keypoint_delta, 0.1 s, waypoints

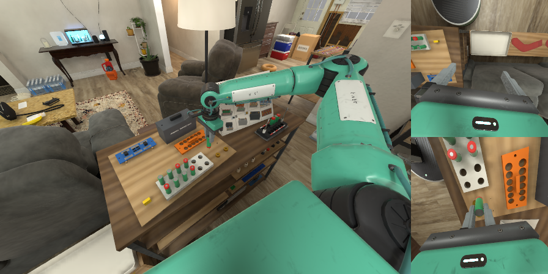R 18 452 443, 0 100 -1, -59 1 81, 20. L -472 231 68, 0 100 0, -89 0 -46, 110. Base. Head -28 45. Camera 598, 0 71 71, 100 0 0

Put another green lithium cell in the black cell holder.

R525495515495499508507499492 L499501500500499500500499500 B500501500 E501500
